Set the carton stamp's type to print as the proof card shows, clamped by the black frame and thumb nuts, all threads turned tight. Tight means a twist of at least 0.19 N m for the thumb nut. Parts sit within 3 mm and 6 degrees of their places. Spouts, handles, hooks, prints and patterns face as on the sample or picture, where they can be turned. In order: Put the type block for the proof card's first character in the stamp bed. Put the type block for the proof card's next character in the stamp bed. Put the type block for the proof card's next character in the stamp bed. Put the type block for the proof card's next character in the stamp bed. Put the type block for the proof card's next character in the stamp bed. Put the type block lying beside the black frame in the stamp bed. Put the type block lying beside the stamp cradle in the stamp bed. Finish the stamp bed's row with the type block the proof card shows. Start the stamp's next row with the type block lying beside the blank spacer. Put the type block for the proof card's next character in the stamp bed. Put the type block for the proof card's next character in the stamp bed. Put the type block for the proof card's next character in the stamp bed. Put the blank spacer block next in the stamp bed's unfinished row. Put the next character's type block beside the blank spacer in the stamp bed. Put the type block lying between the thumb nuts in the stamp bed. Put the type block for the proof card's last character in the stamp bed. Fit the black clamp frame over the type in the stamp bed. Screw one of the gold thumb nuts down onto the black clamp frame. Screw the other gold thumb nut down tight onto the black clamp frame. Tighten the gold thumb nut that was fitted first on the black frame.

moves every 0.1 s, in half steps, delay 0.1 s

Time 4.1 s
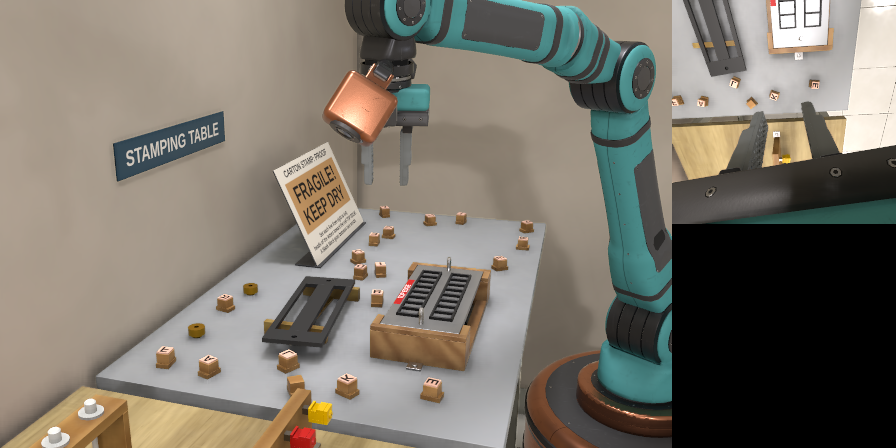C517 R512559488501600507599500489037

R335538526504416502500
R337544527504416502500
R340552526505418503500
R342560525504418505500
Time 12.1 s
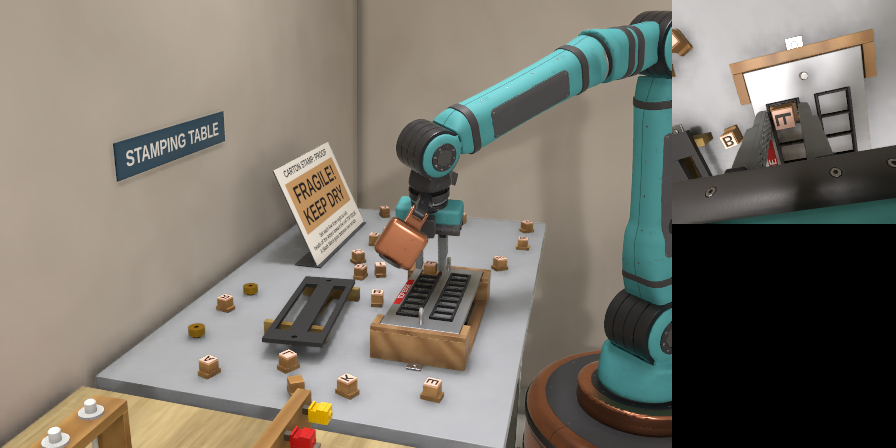C517 R541614553508597523595500467037

R502498501
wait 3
R504478505
R509458512
R529442534
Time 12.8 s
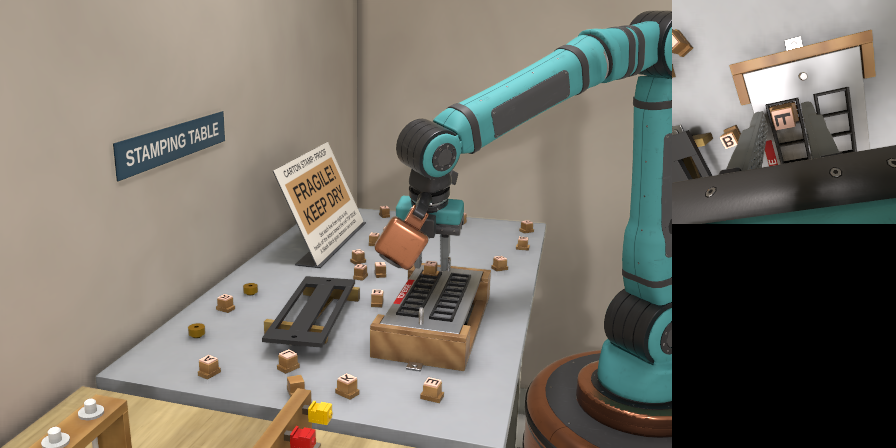C517 R541613554508597523595500467037

R552442563497500501500
R577456593494500503500
R593474613491500504500
R604488623488500505500
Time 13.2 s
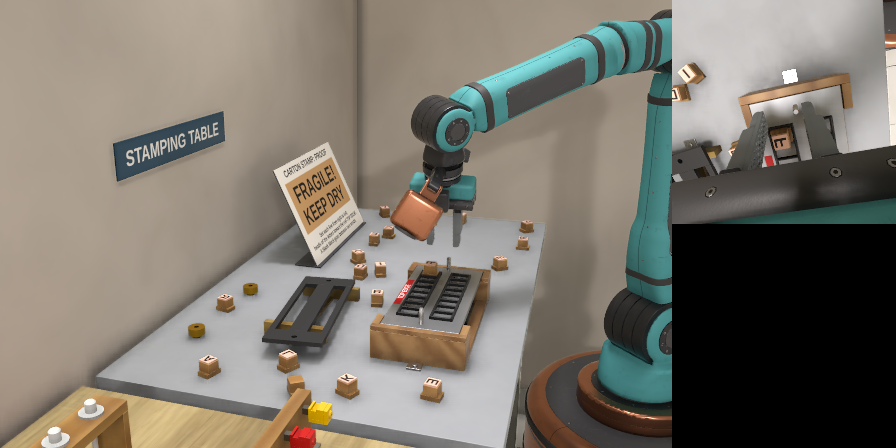C517 R550605564507598521595500467037

R606498627486500504500
R608502628486502504500
R608504628488502505500
R606506627488502505500
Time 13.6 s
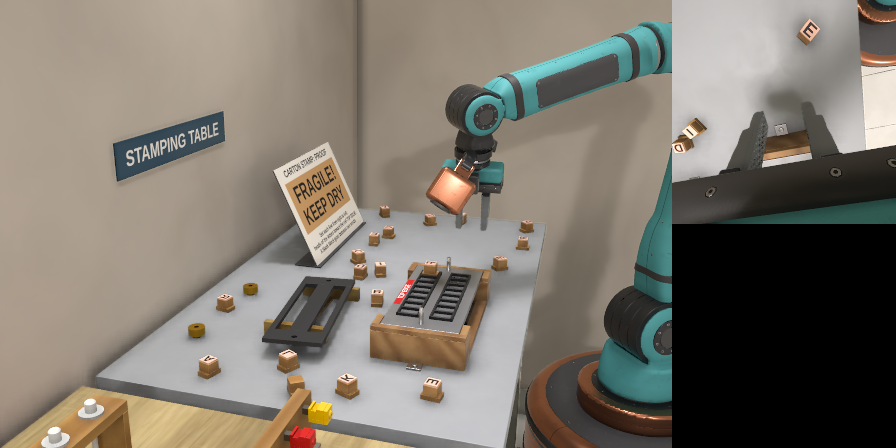C517 R567605585505599513594500467037

R606510627489500503500
R601514619489500503500
R596518612491500504500
R589522604491500504500
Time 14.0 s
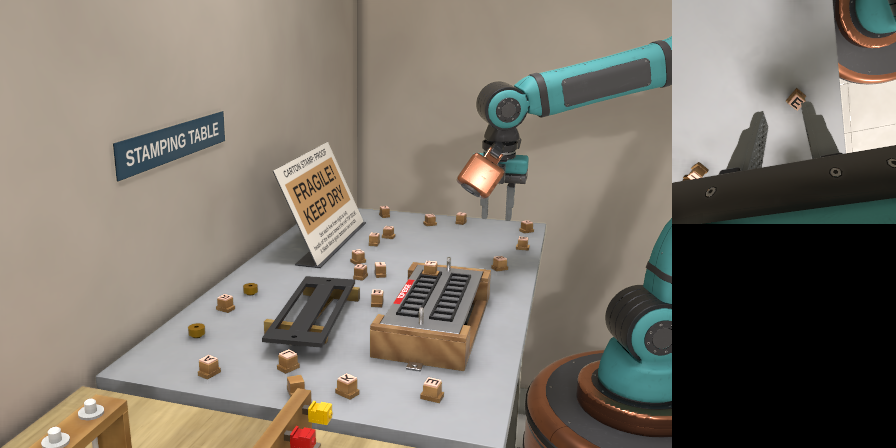C517 R583607605502600506594500467037

R585526599494500503500
R579530593495502502500
R568538583496502503500
R557544570
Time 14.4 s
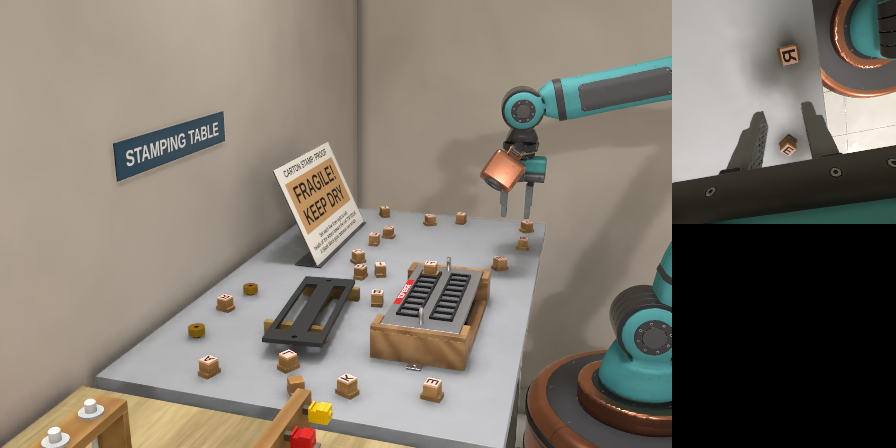C517 R597611621500600501594500467037

R539544549500500500500
R523536529
hold
hold
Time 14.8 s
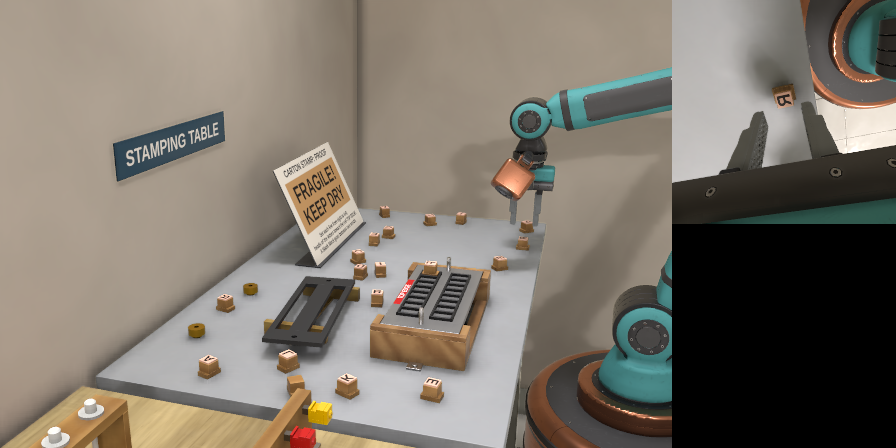C517 R603618629500600500594500466037

R501502503
hold
hold
hold
hold
